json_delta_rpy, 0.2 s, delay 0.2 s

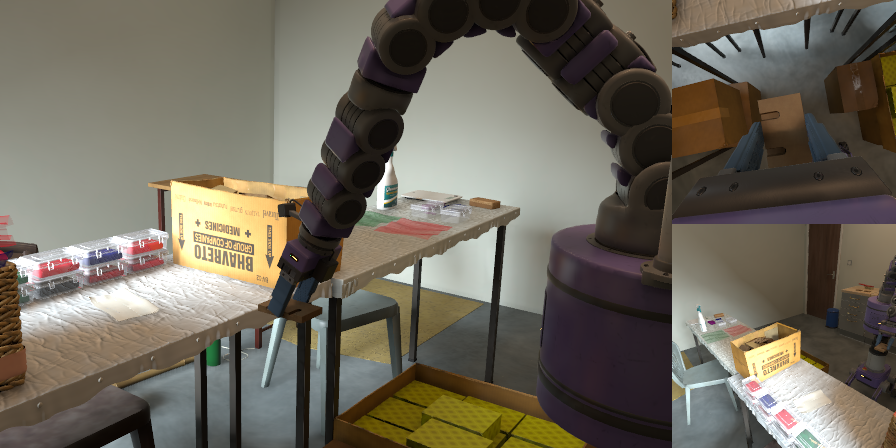R 547 216 156, 42 1 -91, 0 -100 -1, 57. Base. Camera -149 1091 555, 55 -80 -23, -82 -57 3

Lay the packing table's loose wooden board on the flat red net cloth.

{"arm": {"position": {"x": -0.1, "y": -0.4, "z": 0.2}, "grip": 0.51}, "base": {"forward": -33.7, "left": -21.0, "turn_left": 0.8}}
